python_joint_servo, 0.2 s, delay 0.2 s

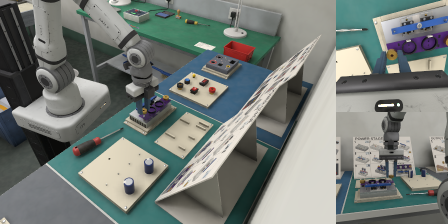R joints 0 8 123 0 49 -159, 453 1 93, 0 1 -100, 37 93 0, 24. Torso joints 418. Camera 790 -610 671, -28 71 -65, 92 39 3
arm.servo_j([0.001, 0.131, 2.154, 0.007, 0.860, -2.771])
arm.gripper.move(0.024)
torso.move(0.418)

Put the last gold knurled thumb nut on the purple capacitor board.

arm.servo_j([-0.003, 0.149, 2.161, -0.003, 0.838, -2.752])
arm.gripper.move(0.018)
